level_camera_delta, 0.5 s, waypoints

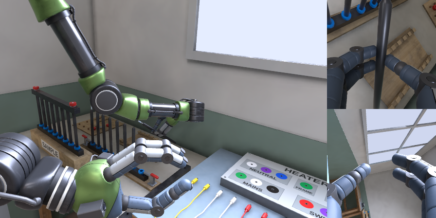R 27 197 286, 96 -25 7, -25 -97 -2, 30, tips 0 -24 146, 12 23 147, -12 23 147. L -21 449 972, -66 72 22, -8 -37 93, 8, tips 0 12 144, 12 -13 146, -12 -13 146. Base. Camera 619, 1 34 94, 100 -3 0

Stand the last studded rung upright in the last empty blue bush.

R500500500t500500500i500500500m500500500 L495465406500544557492t500480490i500519491m500519491
